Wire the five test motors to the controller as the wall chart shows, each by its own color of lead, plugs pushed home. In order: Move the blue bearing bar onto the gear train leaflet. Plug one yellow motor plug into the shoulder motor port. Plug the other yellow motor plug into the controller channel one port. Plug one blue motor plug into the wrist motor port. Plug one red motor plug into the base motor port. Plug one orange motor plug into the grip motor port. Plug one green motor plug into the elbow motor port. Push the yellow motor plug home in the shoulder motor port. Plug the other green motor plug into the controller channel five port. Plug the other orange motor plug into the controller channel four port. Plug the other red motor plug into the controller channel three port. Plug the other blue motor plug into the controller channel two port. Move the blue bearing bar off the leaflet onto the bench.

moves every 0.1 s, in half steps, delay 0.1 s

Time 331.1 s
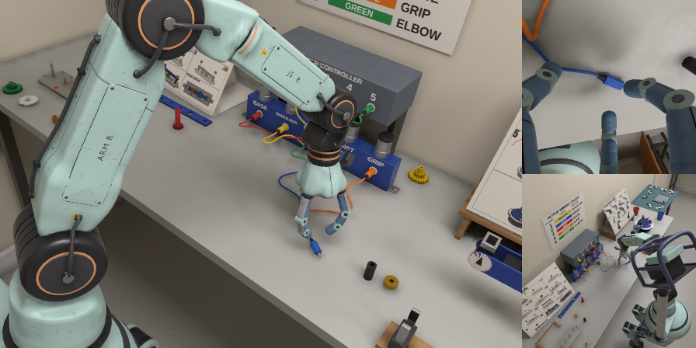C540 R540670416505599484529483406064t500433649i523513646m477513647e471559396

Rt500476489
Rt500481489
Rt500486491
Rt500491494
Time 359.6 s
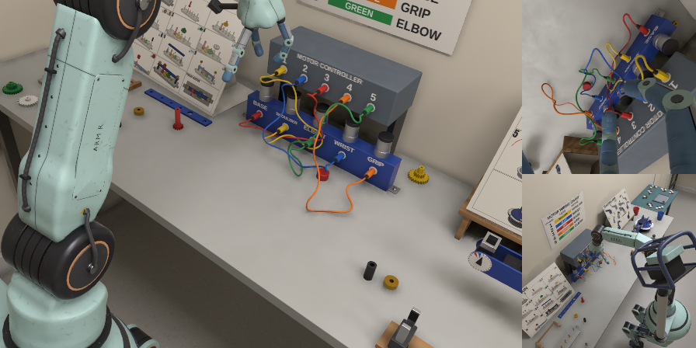C540 R510615485514598516561479577098t500383622i523513647m477514647e456556399

R461518527t500547524i506503487m494503487
R439528546497500504500
R422534558493498507500t500532508i504502495m497501495
R415540563493498507500t500523501i502501498m498501498
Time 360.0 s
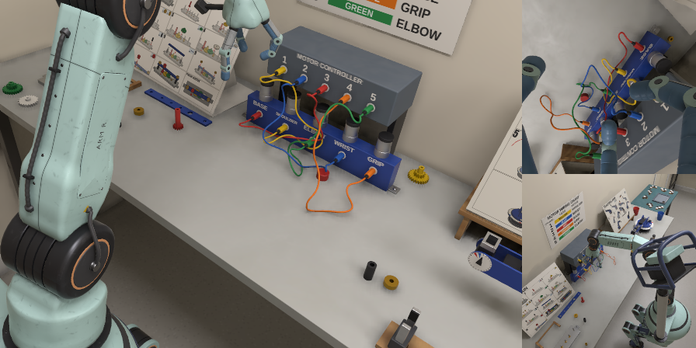C540 R499620492511598513561483577076t500427646i528516635m472516635e456557402

R411540565493498507500t500521500
R411542565493498507500t500517500m500500499
R414548567495498507500t500512499
R420556568495500507500t500512494
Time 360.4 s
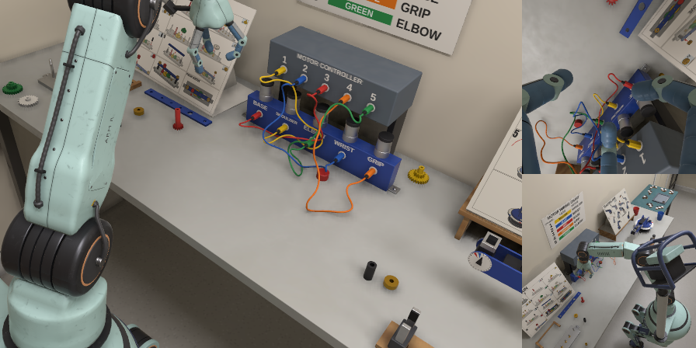C540 R480629506507600507561490579061t500452647i529517634m471517634e455562414

R428566569495500507500t500511490
R438576568497498506500t500509490
R448582567499498506500t500506498i495497498m505497498
R457588564499500504500t500498504i499500500m501500500
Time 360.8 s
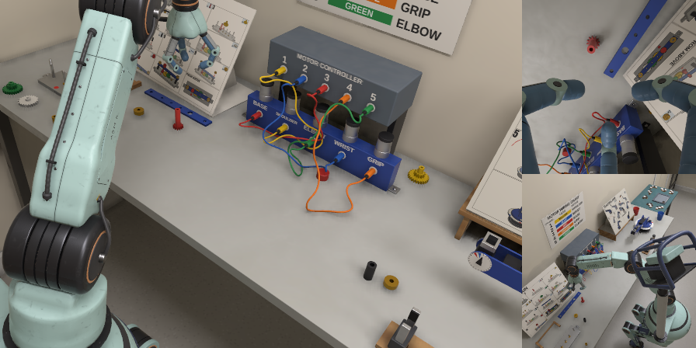C540 R464644520502600503560496580052t500466636i529517634m471517634e452572430

R465594563498500502500t500500499i501501500m499500500
R471590558498500502500t500501496m498501501
R476578551
R483560538500500502500t500501498
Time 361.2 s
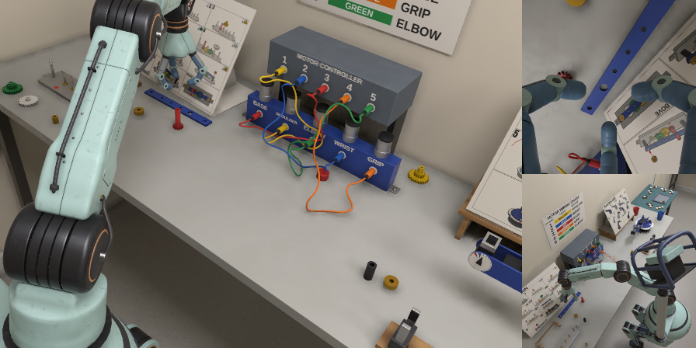C540 R456664533501600500561500580050t500466636i529517634m472516634e449588445

R485544528
R492524515
hold
hold
